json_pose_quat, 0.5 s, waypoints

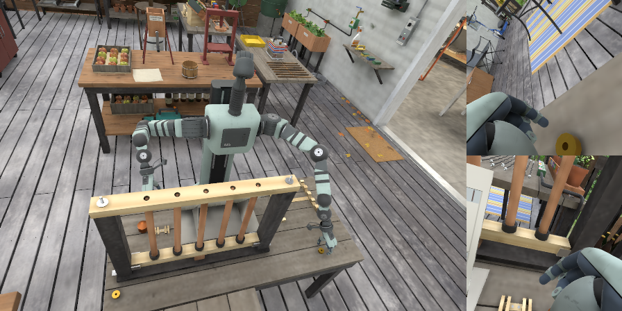R 300 -398 823, 21 45 -87, 91 -42 0, 28, tips 13 11 105, 13 67 105, 5 36 62, -8 34 55. L 637 380 679, 0 0 -100, -94 -33 0, 33, tips 13 -8 105, 13 -70 106, 5 -37 63, -8 -34 56. Base. Camera 1052 -386 1814, -67 29 -68, 26 95 15
{"right": {"position": [0.300, -0.398, 0.823], "rotation": [0.139, -0.813, -0.522, -0.218], "gripper": 0.028, "thumb": [0.013, 0.011, 0.105], "index": [0.013, 0.067, 0.105], "middle": [0.005, 0.036, 0.062], "ring": [-0.008, 0.034, 0.055]}, "left": {"position": [0.637, 0.380, 0.679], "rotation": [0.002, -0.817, 0.577, 0.001], "gripper": 0.033, "thumb": [0.013, -0.008, 0.105], "index": [0.013, -0.070, 0.106], "middle": [0.005, -0.037, 0.063], "ring": [-0.008, -0.034, 0.056]}, "base": [0.000, 0.000, 0.000]}

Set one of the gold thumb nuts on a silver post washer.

{"right": {"thumb": [0.013, 0.012, 0.105], "index": [0.013, 0.066, 0.105]}, "left": {"position": [0.637, 0.381, 0.659], "rotation": [0.001, -0.819, 0.573, 0.002], "gripper": 0.013, "thumb": [0.013, -0.022, 0.105], "index": [0.013, -0.057, 0.106]}}
